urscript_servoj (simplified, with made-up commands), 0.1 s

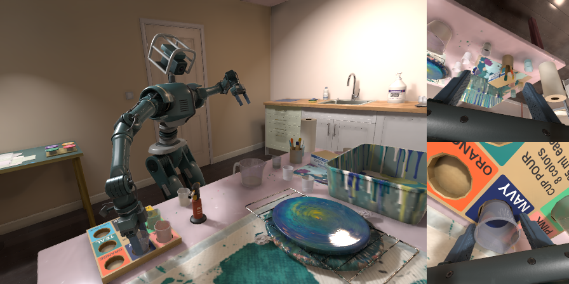R joints 60 74 -110 30 -37 60 93, 319 -725 49, 15 9 -98, -47 88 1, 70. L joints 109 73 -83 132 89 -83 46, 408 246 389, 49 -13 -86, 26 97 0, 87. Torso joints 422. Base. Camera 802 -1180 539, -39 88 -26, 92 39 -7
right: servoj([1.0532, 1.2858, -1.9124, 0.5262, -0.6514, 1.0487, 1.6248])
right: rq_move(92)
left: servoj([1.8963, 1.2669, -1.4437, 2.2967, 1.5592, -1.4573, 0.7973])
left: rq_move(54)
set_torso([0.422])
set_base([0.000, 0.000, 0.0000])

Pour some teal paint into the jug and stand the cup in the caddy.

right: servoj([1.1964, 1.3762, -1.9282, 0.6595, -0.7966, 1.0676, 1.7133])
set_base([0.000, 0.000, 0.0001])
